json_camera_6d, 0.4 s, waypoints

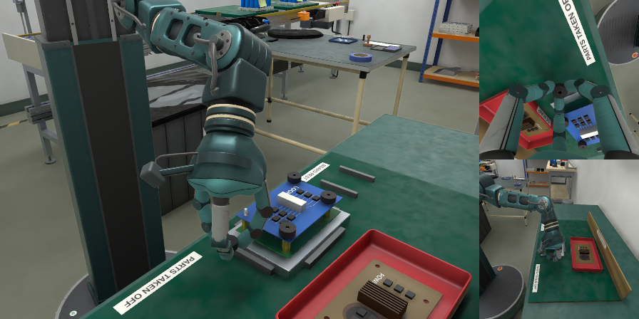R -14 111 537, 0 89 45, 19 -44 88, 19, tips 0 -17 152, 16 10 151, -15 9 151. Base. Camera 428, 0 -89 -46
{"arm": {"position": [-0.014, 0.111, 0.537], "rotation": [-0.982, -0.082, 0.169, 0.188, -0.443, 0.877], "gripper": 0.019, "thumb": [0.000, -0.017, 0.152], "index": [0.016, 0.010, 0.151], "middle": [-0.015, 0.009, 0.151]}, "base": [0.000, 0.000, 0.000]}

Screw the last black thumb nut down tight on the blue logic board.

{"arm": {"position": [-0.002, 0.074, 0.565], "rotation": [-0.996, 0.045, -0.079, -0.091, -0.449, 0.889], "gripper": 0.004, "thumb": [0.000, -0.006, 0.146], "index": [0.002, 0.001, 0.144], "middle": [-0.001, 0.001, 0.144]}, "base": [0.000, 0.000, 0.000]}
